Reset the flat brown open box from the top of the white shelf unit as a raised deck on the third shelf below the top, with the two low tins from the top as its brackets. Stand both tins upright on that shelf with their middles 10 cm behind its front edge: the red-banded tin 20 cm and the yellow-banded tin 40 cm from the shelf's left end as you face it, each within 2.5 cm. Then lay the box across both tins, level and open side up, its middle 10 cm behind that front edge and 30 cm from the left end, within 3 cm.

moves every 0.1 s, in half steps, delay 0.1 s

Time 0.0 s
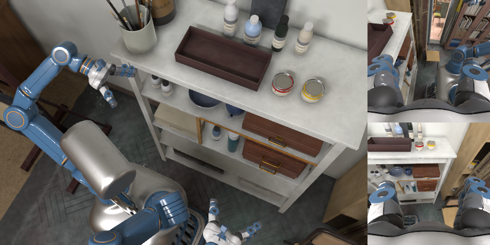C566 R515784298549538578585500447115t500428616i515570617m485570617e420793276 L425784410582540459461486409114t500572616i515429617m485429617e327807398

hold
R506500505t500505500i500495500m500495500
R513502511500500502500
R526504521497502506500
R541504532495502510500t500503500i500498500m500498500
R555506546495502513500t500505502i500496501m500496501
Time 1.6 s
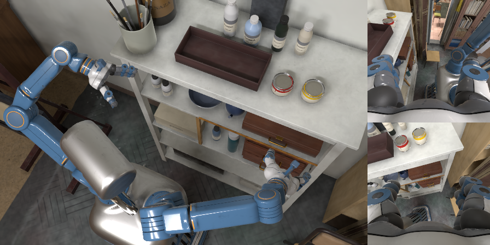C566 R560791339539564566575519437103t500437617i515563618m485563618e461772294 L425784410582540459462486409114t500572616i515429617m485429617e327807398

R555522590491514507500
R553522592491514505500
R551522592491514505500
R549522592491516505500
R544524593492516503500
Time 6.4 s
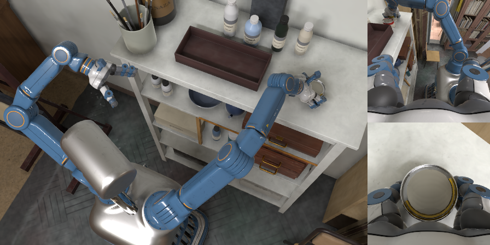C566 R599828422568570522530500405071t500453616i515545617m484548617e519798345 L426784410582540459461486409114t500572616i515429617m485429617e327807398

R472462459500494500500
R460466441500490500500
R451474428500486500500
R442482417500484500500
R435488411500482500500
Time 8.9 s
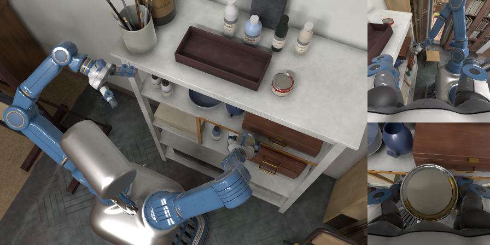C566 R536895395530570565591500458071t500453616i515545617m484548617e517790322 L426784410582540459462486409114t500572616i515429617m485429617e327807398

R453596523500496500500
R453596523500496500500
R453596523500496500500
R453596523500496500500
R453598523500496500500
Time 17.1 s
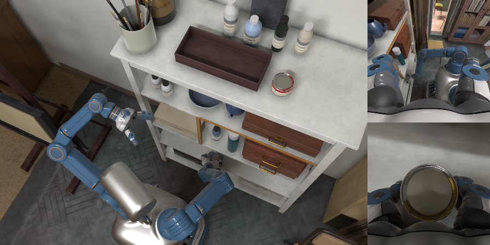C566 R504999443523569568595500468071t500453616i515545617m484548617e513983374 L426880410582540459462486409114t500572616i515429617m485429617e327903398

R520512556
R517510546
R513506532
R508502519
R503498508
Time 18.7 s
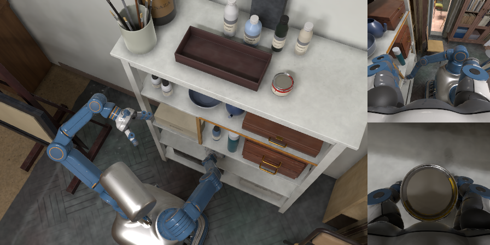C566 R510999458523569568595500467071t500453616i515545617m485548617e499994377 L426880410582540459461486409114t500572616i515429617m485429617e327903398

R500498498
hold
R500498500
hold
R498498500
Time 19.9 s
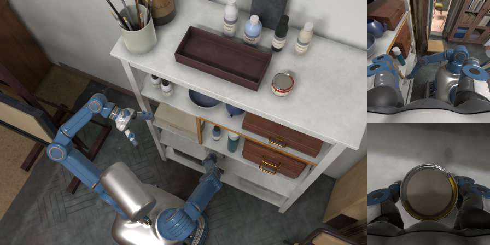C566 R510999458523569568595500468075t500450616i515546617m485549617e499994377 L425880410582540459461486409114t500572616i515429617m485429617e327903398

Rt500492500i500510500m500508500
Rt500489500i500511500m500509500
Rt500492500i500508500m500506500
Rt500497500
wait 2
R498498496
R495494489
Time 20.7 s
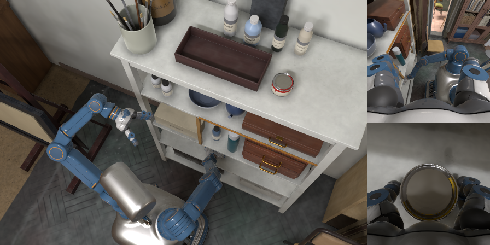C566 R510999458523570568595500468093t500441616i515556618m485557617e499994377 L425880410582540459461486409114t500572616i515429617m485429617e327903398

R492490477
R488486463
R483480448
R479474435
R473472429
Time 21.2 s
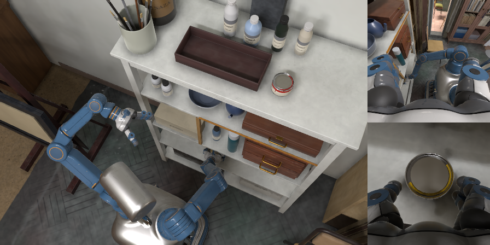C566 R508999452523569568595500468093t500441616i515557618m485557617e507988375 L425880410582540459461486409114t500572616i515429617m485429617e327903398

R470470422
R470470418
R468470418
R470472422
R473474431
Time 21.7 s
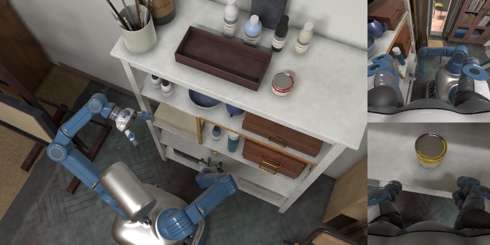C566 R500999431523570568595500468093t500441616i515557617m485557617e519979370 L425880410582540459461486409114t500572616i515429617m485429617e327903398

R480480444
R486486460
R492492479
R495498491
hold
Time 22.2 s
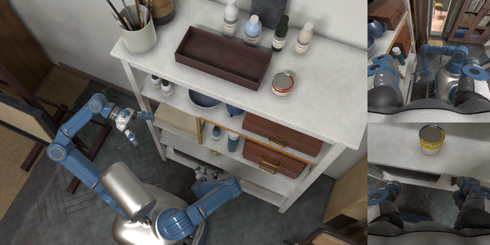C566 R494999416523569568595500468093t500441616i515557617m485557617e524977366 L425880410582540459461486409114t500572616i515429617m485429617e327903398

hold
hold
R500498500 L500498500
R500492500e498490504 L500492500e500492500
R500482500e498480504 L500482498e500484500
R500474500e500472502 L500474498e500474500
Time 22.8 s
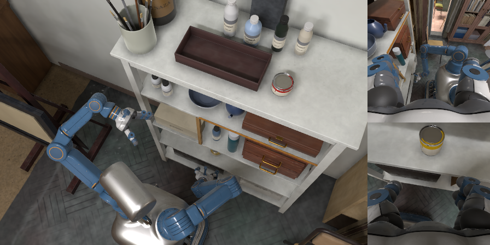C566 R494999415523570568595500468093t500441616i515557617m485557617e523976366 L426880410582540459461486409114t500572616i515429617m485429617e327902398

R500466498e500466500 L500466498e500466500
R500458500e500458500 L500458500e500458500
R500450500e502452500 L498450500e502454500
R500448500e504450500 L498448500e504452498
R500454500e502456500 L500454498e502456498
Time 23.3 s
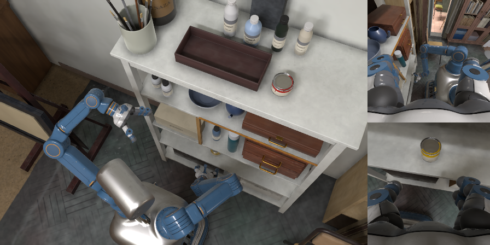C566 R494999415523570568595500468093t500441616i515557617m485557617e523966366 L425869410582540459461486409114t500572616i515429617m485429617e328892398

R500458500e500460500 L500458498e500460500
R500458500e500460500 L500460500e500460500
R500460500e500462500 L500462500e500462500
R500464500e500464500 L500464500e500464500
R500464500e500464500 L500462498e500464500
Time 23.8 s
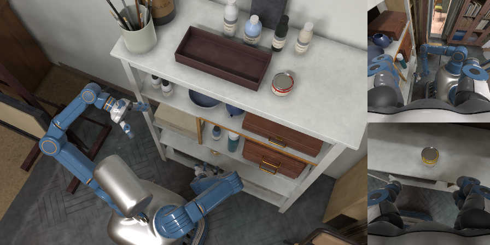C566 R494999415523570568595500468093t500441616i515557617m485557617e524954366 L425858410582540459461486409114t500572616i515429617m485429617e328881398

R500462500e500462500 L500462500e500462500
R500462500e500462500 L500462500e498462500
R500460500e500460500 L500460500e500460500
R500460500e500460500 L498460498e500460500
R500460500e500462500 L498460498e498462500
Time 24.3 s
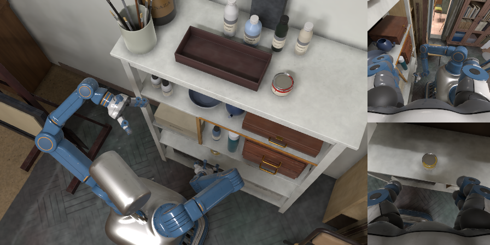C566 R494999415523570568595500468093t500441616i515557617m485557617e524944366 L426846410582540459461486409114t500572616i515429617m485429617e328871398

R500460500e500460500 L500458500e500460500
R500460500e500460500 L500460500e500460500
R500460500e500460500 L500460498e500460500
R500458498e500460500 L500460498e500460500
R500458498e500460500 L500458500e500460500
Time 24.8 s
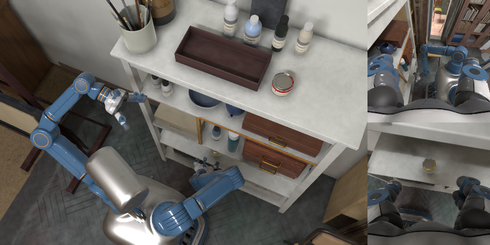C566 R494999415523570568595500468093t500441616i515557617m485557617e524933366 L425835410582540459461486409114t500572616i515429617m485429617e328860398

R500460500e500460500 L500460500e500460500
R500464500e498464500 L500462500e498462500
R500460500e500460500 L500460498e498460500
R500458500e500458500 L498458498e500460500
R500458500e500460500 L498458498e500460500
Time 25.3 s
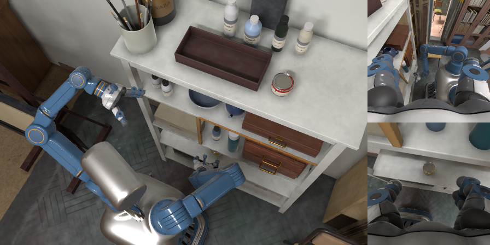C566 R494999415523570568595500468093t500441616i515557617m485557617e524922366 L426824410582540459461486409114t500572616i515429617m485429617e328849398

R498462500e500462500 L500462500e500462500
R500466500e498466500 L500468500e498464500
R500474500e496472500 L500476500e494470501
R500484498e496482500 L500484500e496480502
R498494498e500494498
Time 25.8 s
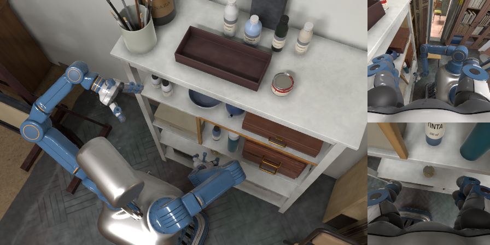C566 R494999415523569568595500468093t500441616i515557617m485557617e523912366 L426815410582540459461486409114t500572616i515429617m485429617e327839398

hold
L500496498
hold
hold
R504488496t500498500i500503500m500502500
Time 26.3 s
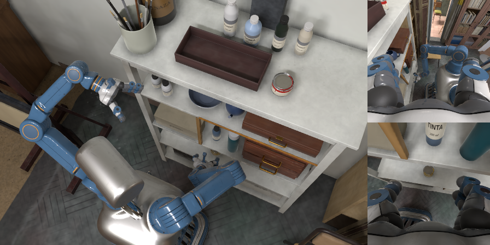C566 R494999415523570568595500468093t500441616i515557617m485557617e523912366 L426815410582540459461486409114t500572616i515429617m485429617e327838398

R509476495498498500500t500494500i500507500m500506500
R513458491
R519442490496498502500
R526422487494496501500
R532408483494494501500
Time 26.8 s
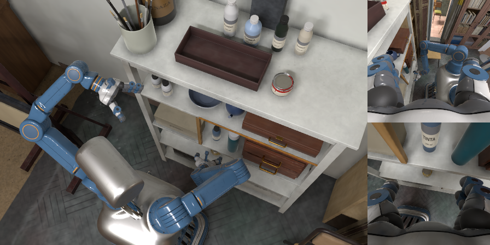C566 R498999413522571566595500469104t500436616i515563618m485563617e527903365 L426815410582540459461486409114t500572616i515429617m485429617e327838398

R534400480494494501500
R536396480494494501500
R534396480494494501500
R536396480494496503500
R536394480492496503500
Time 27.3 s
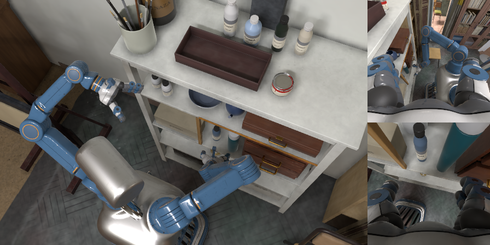C566 R506978408518575564597499474105t500435616i515563618m485563617e534871358 L426815410582540459461486409114t500572616i515429617m485429617e327838398

R536394480492494501500
R534396480494494501500
R534396480494494501500
R536394482494496501500
R534394483496498502500
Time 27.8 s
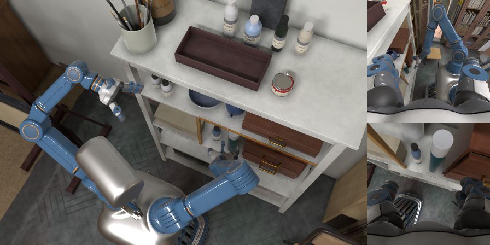C566 R516949403513579559598499479105t500435616i515563618m485563617e527837341 L426815410582540459461486409114t500572616i515429617m485429617e327838398

R532394485
R530392487498500500500
R527392491500504500500
R525390495504508500500
R523390494504508498500
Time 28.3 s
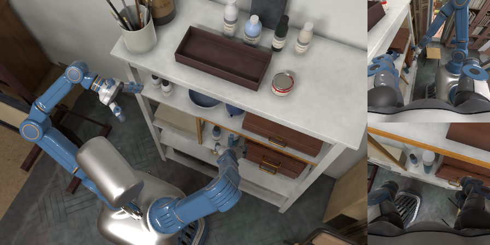C566 R524920399513581558598500479105t500435616i515563618m485563617e508814323 L426815410582540459461486409114t500572616i515429617m485429617e327838398

R523390494504508498500
R523390494506508499500
R525392493504508498500
R525392493504506498500
R525392491506504499500
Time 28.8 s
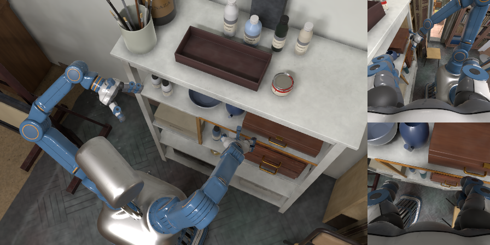C566 R531887397519577560596500470105t500435616i515563618m485563617e490804308 L426815410582540459461486409114t500572616i515429617m485429617e327838398

R525392491506502499500
R525392489506500499500
R525392489506500499500
R527392489506500497500e490502479
R527392489506502497500
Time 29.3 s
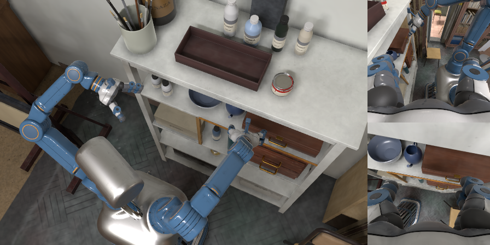C566 R538857394521574564595500469105t500435616i515563618m485563617e480803299 L426815410582540459461486409114t500572616i515429617m485429617e327838398

R527392489506502499500
R525392489506500499500
R527396493506500499500
R532406503504500498500
R537418516504502498500 L500500500
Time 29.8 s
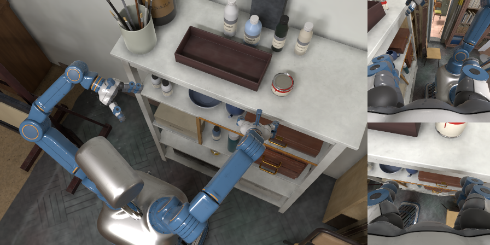C566 R545828391523569568595500468105t500435616i515563618m485563617e480804298 L425815410582540459461486409114t500572616i515429617m485429617e327838398

R543436535
R549452551
R555470568
R556482578498500500500
R551490572
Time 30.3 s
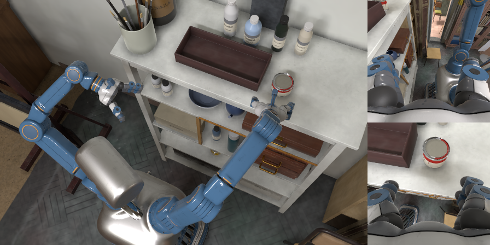C566 R558814404523569569595500468105t500435616i515563618m485563617e493805313 L425815410582540459462486409114t500572616i515429617m485429617e327838398

R540494559
R526494539
R516494524
R507496511500500500500
hold
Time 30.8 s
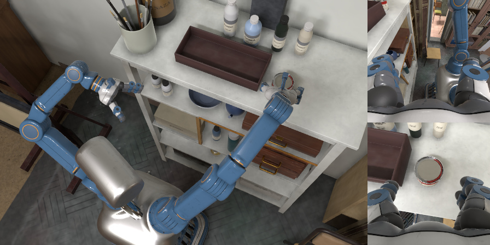C566 R566813416523570568595500468105t500435616i515563618m485563617e505813331 L425815410582540459462486409114t500572616i515429617m485429617e327838398

hold
hold
R500498498
hold
R502504502t500505500i500496500m500496500
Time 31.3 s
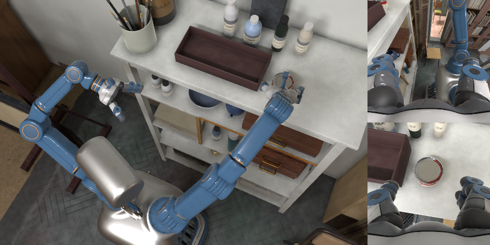C566 R566813416523570568595500468105t500435616i515563618m485563617e506813332 L425815410582540459461486409114t500572616i515429617m485429617e327838398

R503512508
R508524519t500503501i500499501m500498501
R513536530t500508501i500494501m500493501
R514546538t500502500i500499500m500498500
R514548540t500506501i500495501m500494501
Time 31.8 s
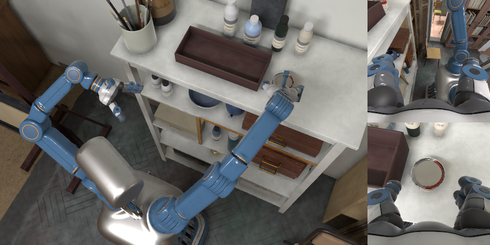C566 R569819421523570568595500468095t500442617i515559618m485558618e507814334 L425815410582540459461486409114t500572616i515429617m485429617e327838398

R514542536502502498500t500497499i500500499m500501499
R511536531
R508526523
R504518515m500502500
R503510506
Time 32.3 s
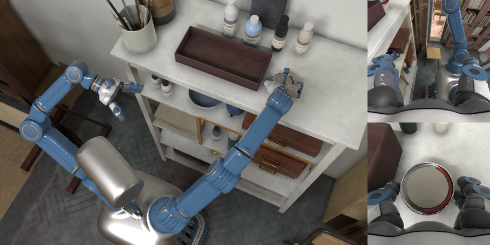C566 R572829430524569568594500467095t500440616i515558618m485558617e509817339 L425815410582540459461486409114t500572616i515429617m485429617e327838398

hold
hold
R498498500
hold
Rt500506500i500495500m500495500
Rt500512500i500489500m500489500
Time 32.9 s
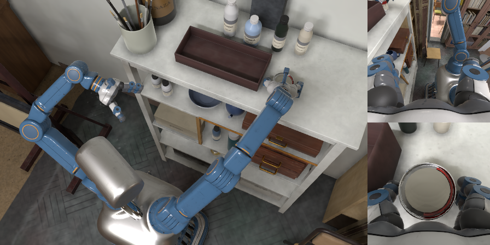C566 R572830430524569568594500467096t500440616i515558617m485559617e510818339 L425815410582540459461486409114t500572616i515429617m485429617e327838398

Rt500513500i500488500m500488500
Rt500512500i500488500m500488500
Rt500501500i500493500m500493500
Rt500504500i500498500m500497500
Rt500513499i500493500m500490500
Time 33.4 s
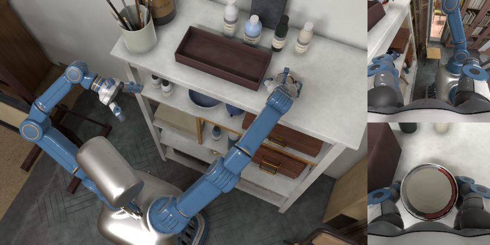C566 R572830430524569568594500467075t500450616i515546617m485549618e510818339 L426815410582540459461486409114t500572616i515429617m485429617e327838398

Rt500523496i500486498m500484498
R498496498
R498490496t500523495i500482497m500480497
R497480492t500523495m501479497
R492470485500498500500
R483462474
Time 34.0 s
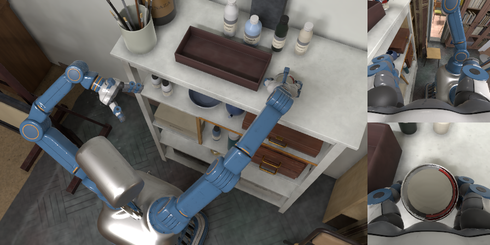C566 R572828430524569568594500467072t500453616i515546617m484549617e509818339 L426815410582540459461486409114t500572616i515429617m485429617e327838398

R472460461498498500500
R460466445498498502500
R449472430500496502500
R442480419500496500500
R437486411500496500500
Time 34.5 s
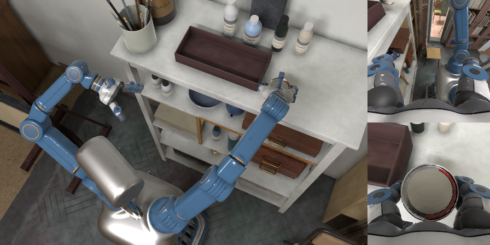C566 R563820418522570568595500469071t500453616i515546617m484548617e503811328 L426815410582540459461486409114t500572616i515429617m485429617e327838398

R435496413500494500500
R436508423
R440524439498496502500
R445542454498494502500
R449564472500494500500
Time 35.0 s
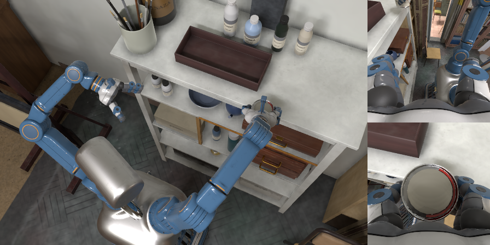C566 R546821397520569569596500473071t500453616i515546617m484548617e486804304 L425815410582540459461486409114t500572616i515429617m485429617e327838398

R451582489500494500500
R454592501498494502500
R453596509498494502500
R452598515498494500500
R452596519498492500500
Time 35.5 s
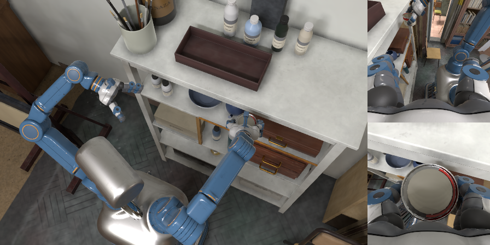C566 R534841394516570570598500478071t500453616i515546617m484548617e478804295 L425815410582540459461486409114t500572616i515429617m485429617e327838398

R450594521498492500500
R449594523498492500500
R447594527498492502500
R447594529496492502500
R449594527496492500500
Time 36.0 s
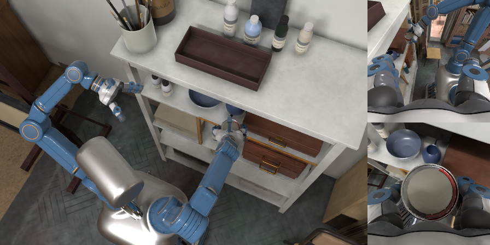C566 R519870401510571569599500486071t500453616i515546617m484548617e482804298 L425815410582540459461486409114t500572616i515429617m485429617e327838398

R449594527498492500500
R447592527498492502500
R449592527496494502500
R449594527496492500500
R447594529498492500500
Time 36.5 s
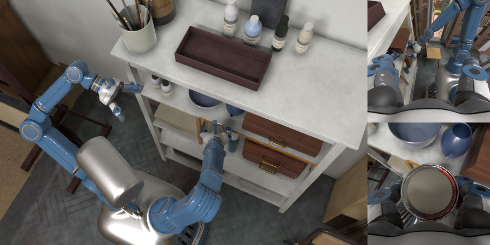C566 R505897409505574567600500492071t500453616i515546617m484548617e493805315 L426815410582540459462486409114t500572616i515429617m485429617e327838398

R449594527498492500500
R449594527498494500500
R451594527500496502500e551564606
R453596525500496502500e547578604
R457598524502498500500e537586605
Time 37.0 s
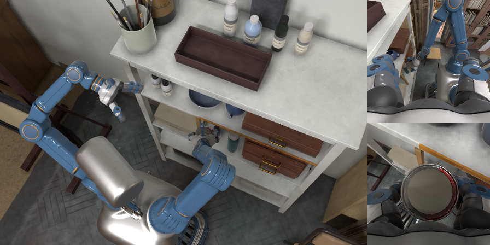C566 R491923417501575566600500499071t500453616i515546617m484548617e507817343 L425815410582540459462486409114t500572616i515429617m485429617e327838398

R457600522m503479497e525594603
R457600522504500500500e518604598
R459600524
R459602522504500500500
R459602522
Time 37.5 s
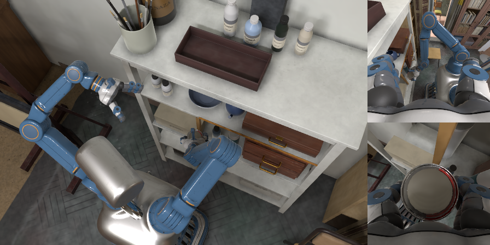C566 R480951423500574568600500500071t500453616i516546617m485548617e513843370 L425815410582540459462486409114t500572616i515429617m485429617e327838398

R459600522504502500500
R459600522
R460600520504500498500
R462596520504500498500
R466586518
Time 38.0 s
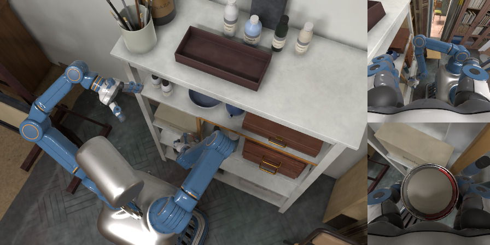C566 R469979429501571570600500499071t500453616i516546617m485548617e509875386 L426815410582540459462486409114t500572616i515429617m485429617e327838398

R472570515502500500500
R479552512502500500500
R487534507
R494518503502500500500
R496506500
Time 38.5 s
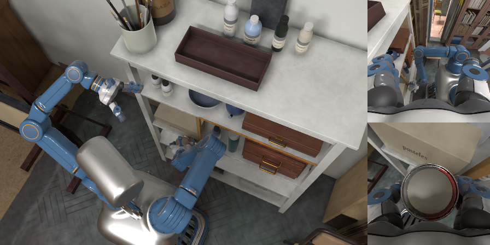C566 R462997433501570571600499498071t500453616i516546617m485548617e502894390 L425815410582540459462486409114t500572616i515429617m485429617e327838398

hold
hold
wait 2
R500502500 L500504498
R500510500e498508502 L500510498e500512500
R500518498e500516502 L498518500e502522500
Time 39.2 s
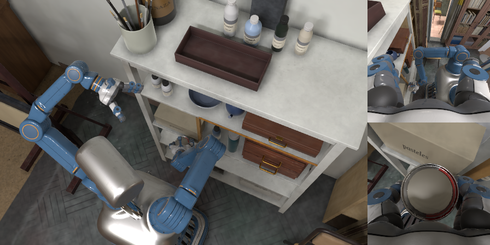C566 R461998434501570572600500499071t500453616i516546617m485548617e501895390 L426815410582540459461486409114t500572616i515429617m485429617e327838398

R500524498e500524500 L498524500e502528500
R500530500e500530500 L500530498e500532500
R500538500e500538500 L500540498e498538500
R500544498e500544500 L500546500e496544500
R500548498e500546500 L498550500e496544500
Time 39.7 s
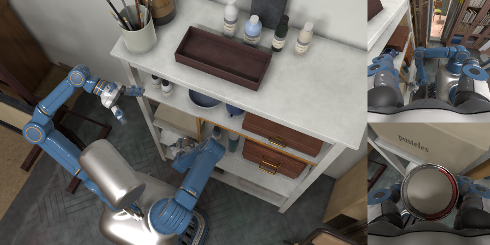C566 R461999434501570572600500499071t500453616i516546617m485548617e501903390 L426823410582540459461486409114t500572616i515429617m485429617e327846398

R500542498e500542500 L498544498e498542500
R500538498e500540500 L500540498e500540500
R500538500e500538500 L500538498e500540500
R500536500e500538500 L500538498e502538500
R500536500e502538500 L500538498e500540500
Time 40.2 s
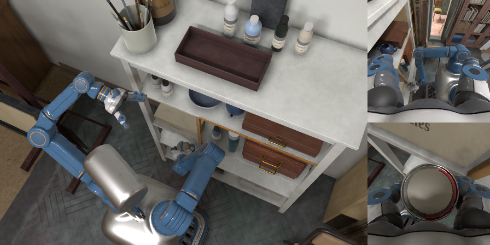C566 R461999434501570572600500499071t500453616i516546617m485548617e501915390 L425835410582540459461486409114t500572616i515429617m485429617e327858398

R500538498e500540500 L500540500e500540500
R500538498e500538500 L498538498e500540500
R500536500e500536500 L498538498e500538500
R500536500e500536500 L500536500e500538500
R498536498e500536500 L500538500e502538500
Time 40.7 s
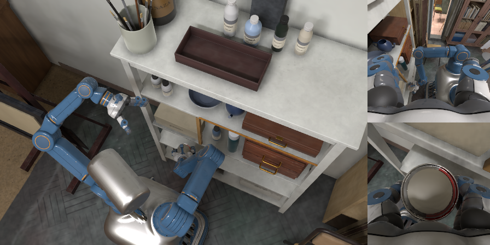C566 R462999434501570572600500499071t500453616i516546617m485548617e501926390 L425847410582540459461486409114t500572616i515429617m485429617e327868398

R500540498e500540500 L500542498e500540500
R500538500e502540500 L500540498e500540500
R500538500e502538500 L498538498e500540500
R500536498e502538500 L498538498e500540500
R500538498e500540500 L500540500e500540500
